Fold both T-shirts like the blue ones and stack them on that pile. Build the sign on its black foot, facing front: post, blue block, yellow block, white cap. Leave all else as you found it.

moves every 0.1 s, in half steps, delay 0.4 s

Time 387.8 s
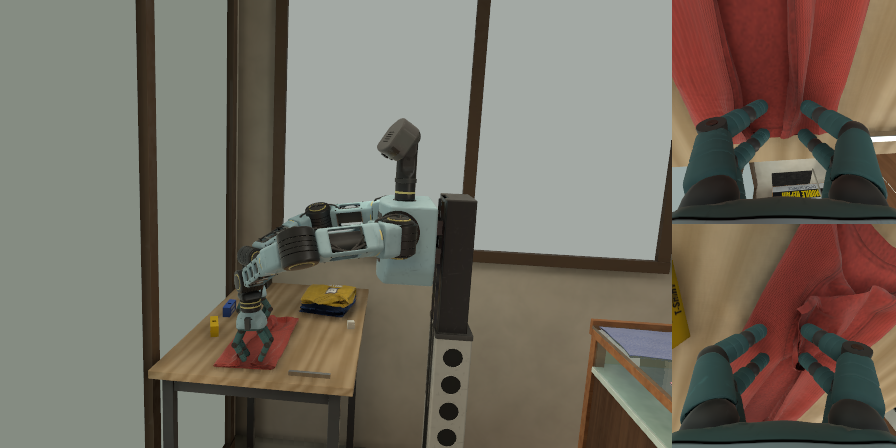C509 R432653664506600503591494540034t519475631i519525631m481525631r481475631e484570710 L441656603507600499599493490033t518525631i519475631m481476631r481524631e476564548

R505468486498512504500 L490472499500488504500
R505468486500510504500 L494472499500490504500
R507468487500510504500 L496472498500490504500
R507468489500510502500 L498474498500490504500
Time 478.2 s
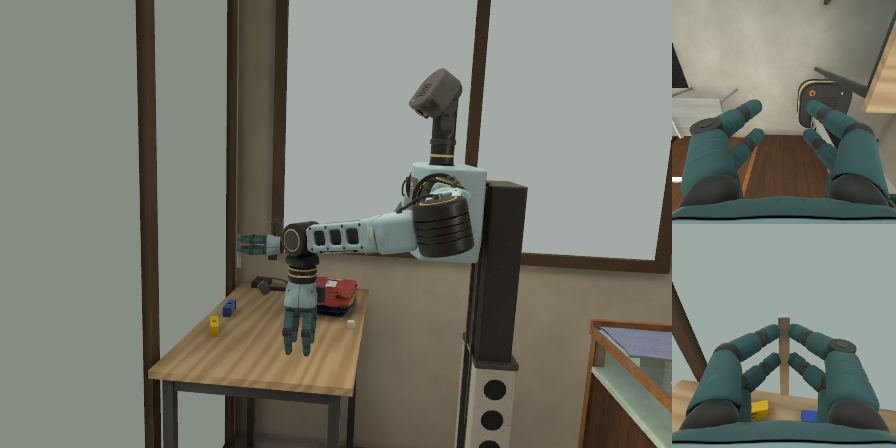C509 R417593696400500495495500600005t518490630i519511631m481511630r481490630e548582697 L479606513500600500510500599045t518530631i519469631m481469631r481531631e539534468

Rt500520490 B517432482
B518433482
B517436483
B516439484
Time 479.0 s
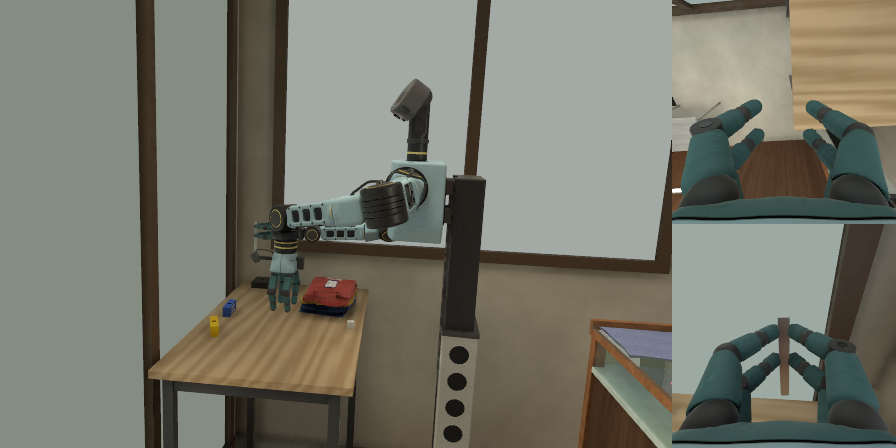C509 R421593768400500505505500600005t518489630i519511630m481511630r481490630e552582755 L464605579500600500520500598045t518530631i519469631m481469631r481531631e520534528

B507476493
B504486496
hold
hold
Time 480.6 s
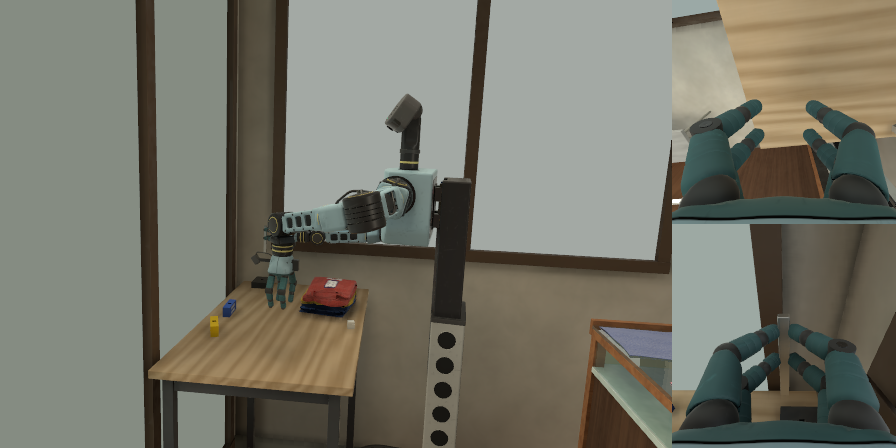C509 R425605796400500509509500600005t518489630i519511630m481511630r481490630e555593778 L460618605500600500524500597045t518530631i519469631m481469631r481531631e514545553

R502554500e498558500 L502556500e498558500
R502552500e500558500 L502552500e500558500
R502542500e500554502 L502542500e502554500
Re500538502
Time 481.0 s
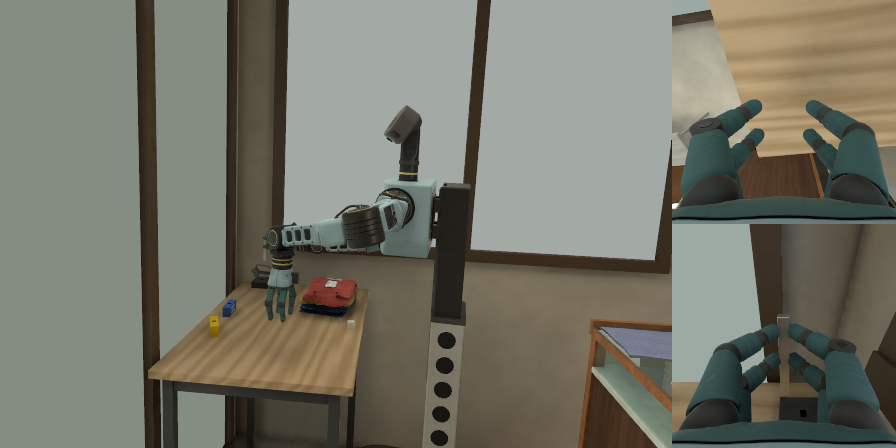C509 R425614796400500509509500600005t518489630i519511630m481511630r481490630e555602778 L460627605500600500524500597045t518530631i519469631m481469631r481531631e514554553

hold
hold
hold
hold
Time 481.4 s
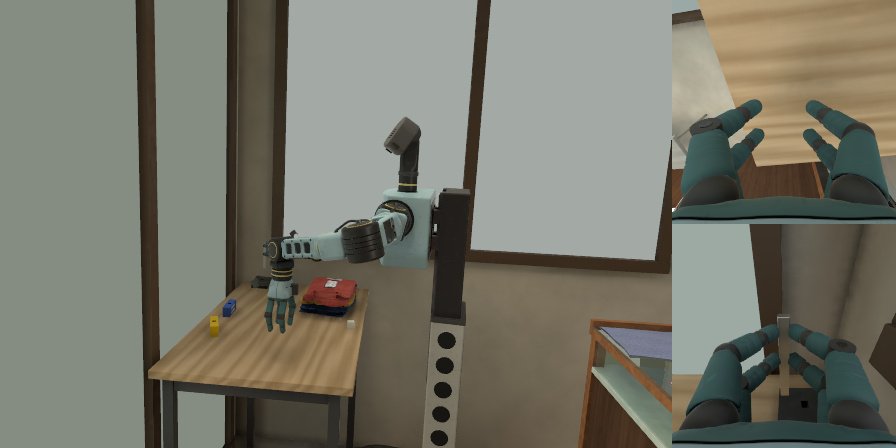C509 R425621796400500510510500600005t518489630i519511630m481511630r481490630e555610778 L460634605500600500524500597045t518530631i519469631m481469631r481531631e514562553

R501506506
R499510516
R496520528
R493528536500502500500
R491538537
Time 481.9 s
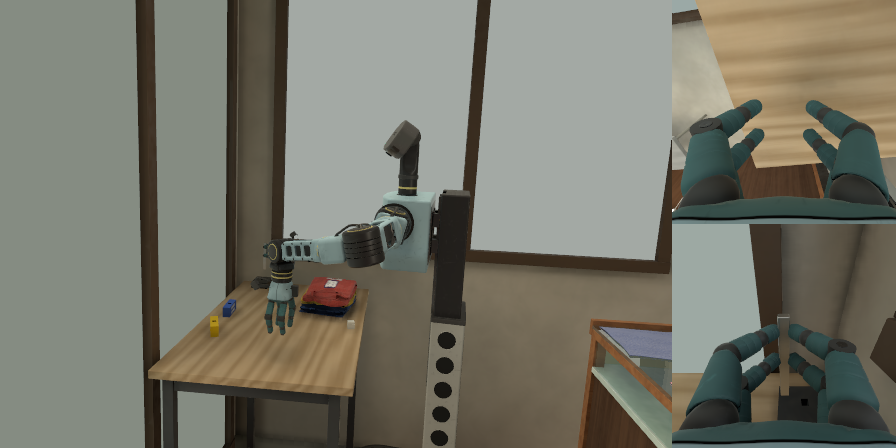C509 R425622796400500509509500600005t518489630i519511630m481511630r481490630e555611779 L460634605500600500524500597045t518530631i519469631m481469631r481531631e514563553

R489542537500504498500
R489542531
R490542525
R492536517
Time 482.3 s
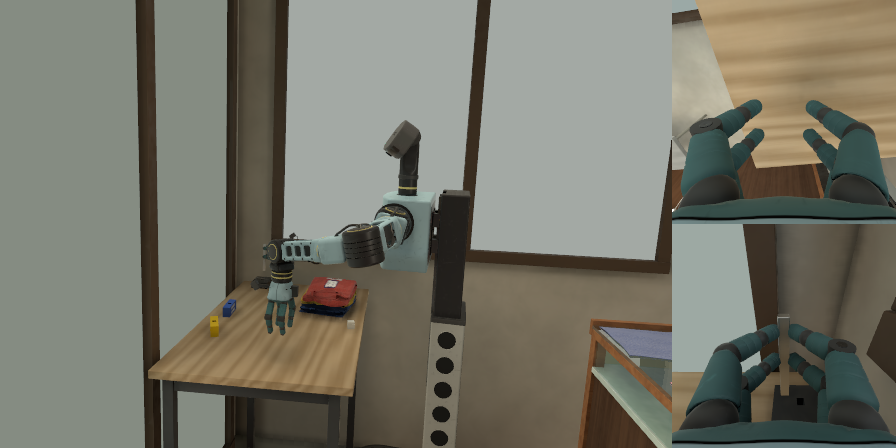C509 R424625800400500510510500600005t518489630i519511630m481511630r481490630e552608781 L460634605500600500524500597045t518530631i519469631m481469631r481531631e514563553

R495528512
R497516506
R500508502
hold
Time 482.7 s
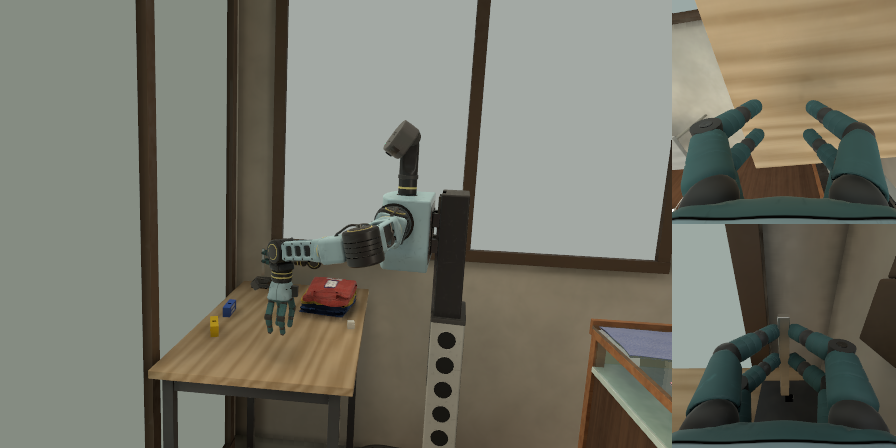C509 R422632805401500511511500599005t518489630i519511630m481511630r481490630e547606781 L460634605500600500524500597045t518530631i519469631m481469631r481531631e514563553

hold
hold
hold
R502500500
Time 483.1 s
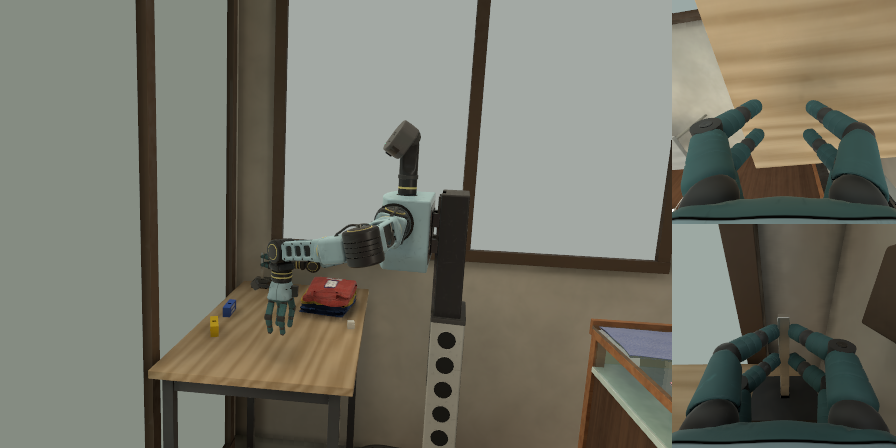C509 R421635806401501511511500599005t518489630i519511630m481511630r481490630e545606780 L460634605500600500524500597045t518530631i519469631m481469631r481531631e514563553

R502502500
R502506500
R502508498
R502508498
R502508498
R502508500
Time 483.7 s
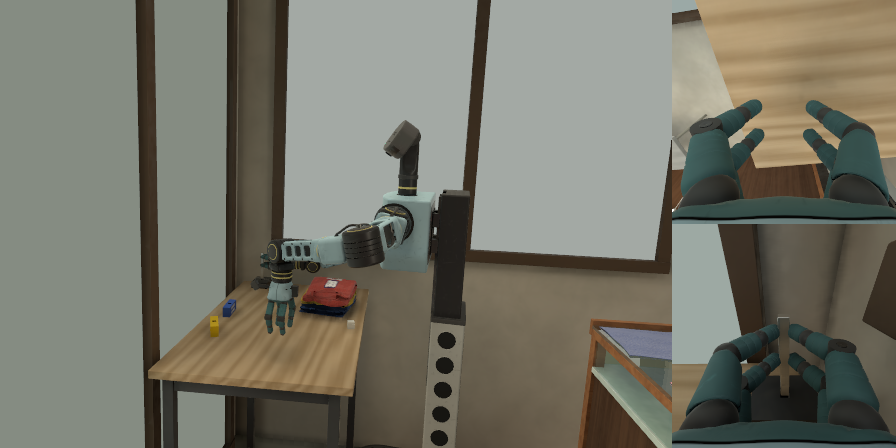C509 R421635806401501511511500599005t518489630i519511630m481511630r481490630e545606780 L460634605500600500524500597045t518530631i519469631m481469631r481531631e514563553

R502508500
R502506500
R502506500
R502508500
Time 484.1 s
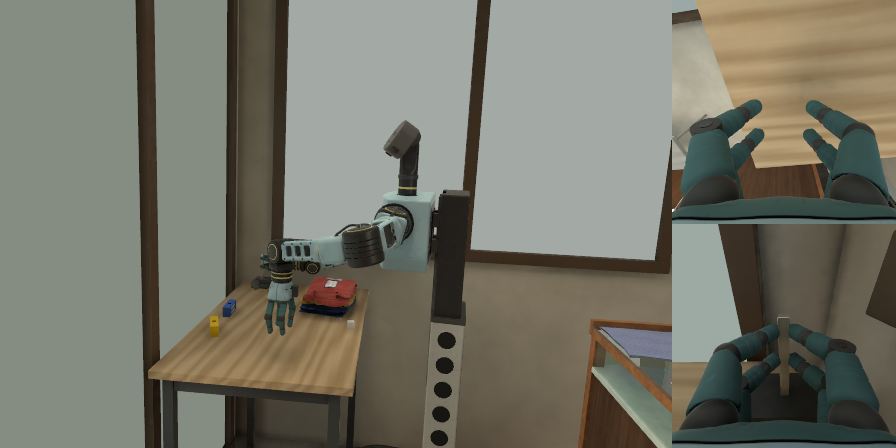C509 R421637806401501511511500599005t518489630i519511630m481511630r481490630e544606780 L460634605500600500524500597045t518530631i519469631m481469631r481531631e514563553

R502508500
R502508498
R502508498
R502508498
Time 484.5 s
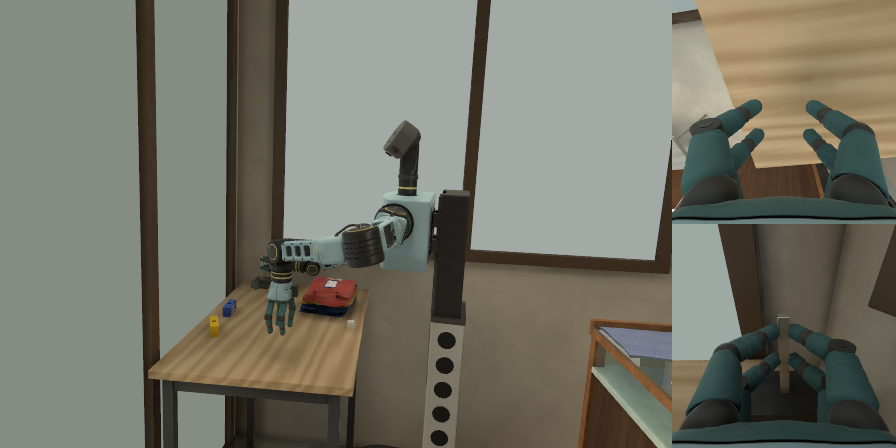C509 R421638806401501511511500599005t518489630i519511630m481511630r481490630e543606779 L460634605500600500524500597045t518530631i519469631m481469631r481531631e514563553

R502508498
R502508498
R502508500
R502508500
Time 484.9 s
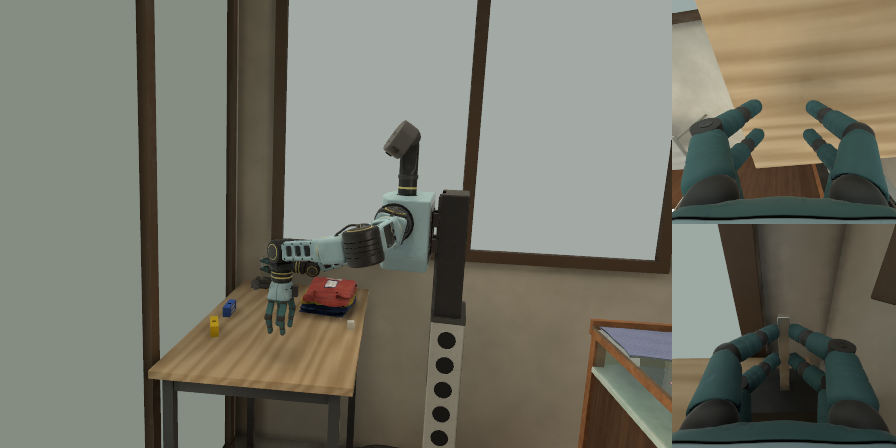C509 R421640806401501511511500599005t518489630i519511630m481511630r481490630e542607779 L460634605500600500524500597045t518530631i519469631m481469631r481531631e514563553

R502508500
R502508500
hold
R502510500 L502500500
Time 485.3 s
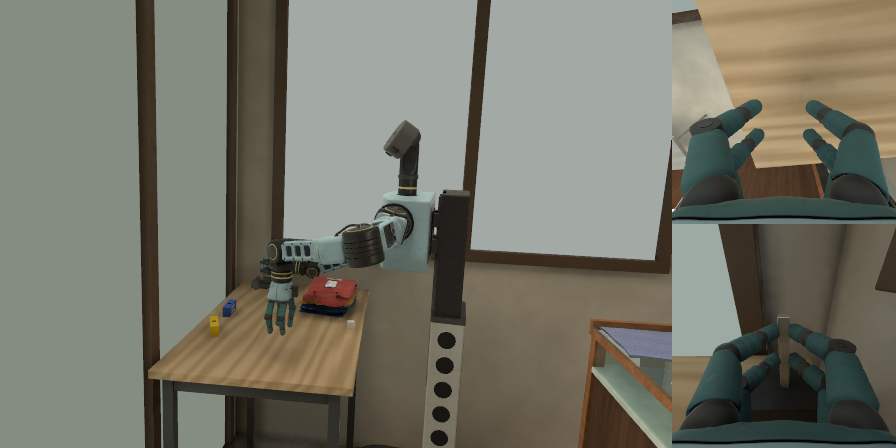C509 R421641806401501511511500599005t518489630i519511630m481511630r481490630e541607778 L460634605500600500524500597045t518530631i519469631m481469631r481531631e514563553

hold
R502500500
L500498502
Rt500520490i500464473m500465475
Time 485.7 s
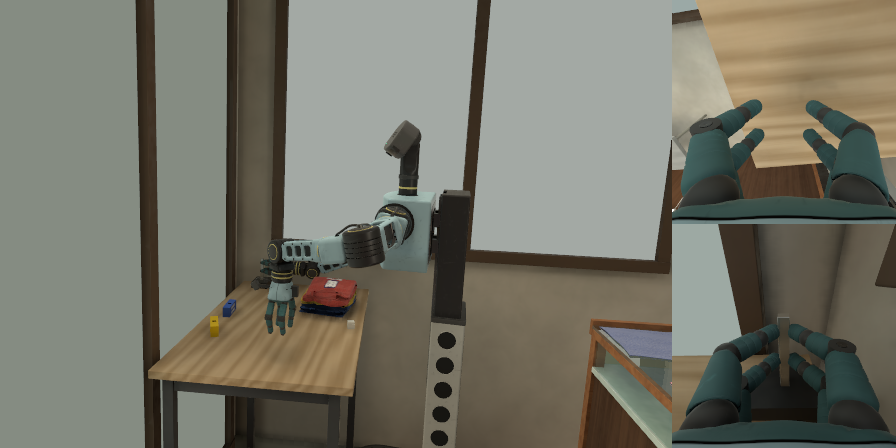C509 R421642806401500511511500599005t518489630i519511630m481511630r481490630e540607778 L461634605500600500524500597045t518530631i519469631m481469631r481531631e514563553

hold
hold
hold
hold
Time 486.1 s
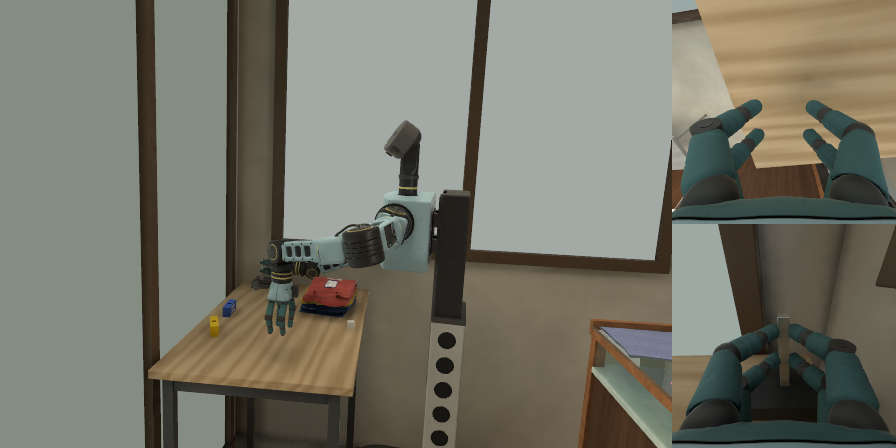C509 R421642806401501511511500599005t518489630i519511630m481511630r481489630e541607778 L460634605500600500524500597045t518530631i519469631m481469631r481531631e514563553

hold
R502502500
hold
R502504500
hold
R502506500
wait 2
R502508500
hold
R502510500
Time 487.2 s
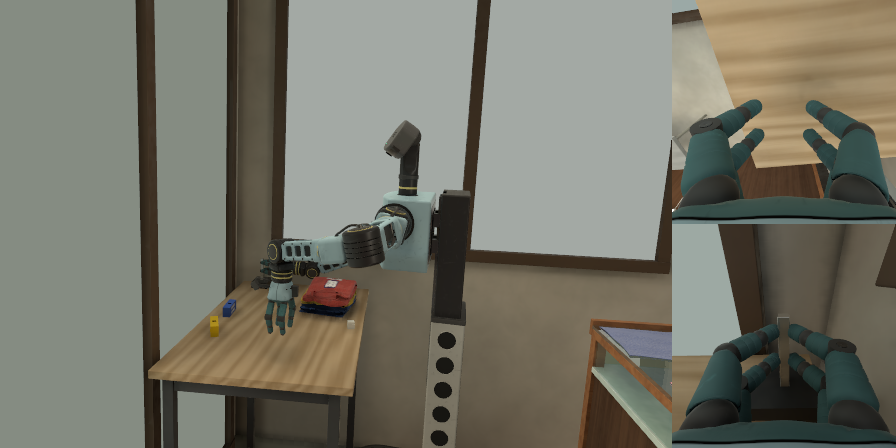C509 R421642806401500511511500599005t518489630i519511630m481511630r481489630e541607778 L460634605500600500524500597045t518530631i519469631m481469631r481531631e514563553

hold
R502512500
hold
hold
R502514500
hold
R502516500
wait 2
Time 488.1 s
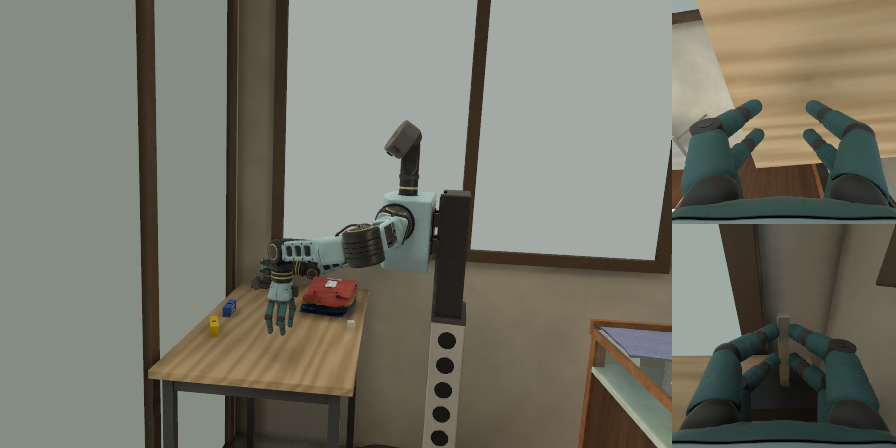C509 R421642806401500511511500599005t519489630i519511630m481511630r481489630e540607777 L461634605500600500524500597045t518530631i519469631m481469631r481531631e514563553

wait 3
R502518500
hold
R502520500t500524486i500466476m500466477r500534476
R502522500
R502524502
R502526502
hold
R502528500
R502530500
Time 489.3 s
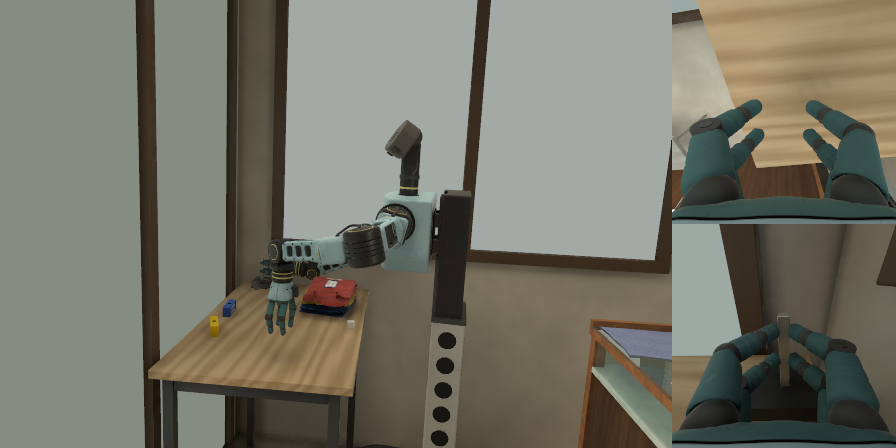C509 R421642805401499511511500599005t519490630i519511630m481511630r481490630e539607777 L461634605499600500524500597045t518530631i519469631m481469631r481531631e514563553

R502532500
R502534502
R502536502
R502536502
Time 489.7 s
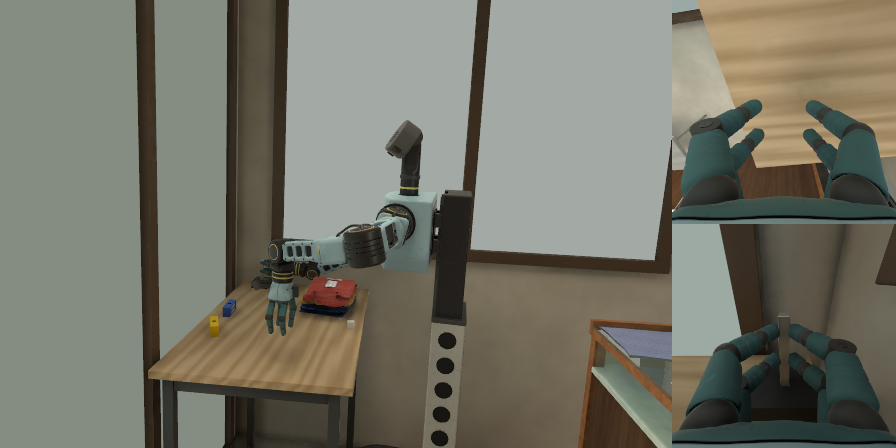C509 R421642805401499511511500599005t519490630i519511630m481511630r481490630e538607776 L461634605499600501524500597045t518530631i519469631m481469631r481531631e514563553

R502538502
R502538502
R496508506500500500500
hold
